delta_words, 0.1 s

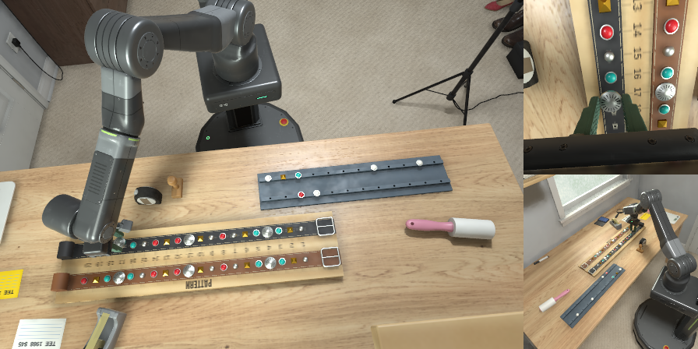R -432 857 220, 1 100 1, 9 1 -100, 30. Base. Camera 928, -5 90 43, 100 5 0

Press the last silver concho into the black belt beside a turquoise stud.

R left 7 down 9 near 3 tipaway 0 close 30 B500500500
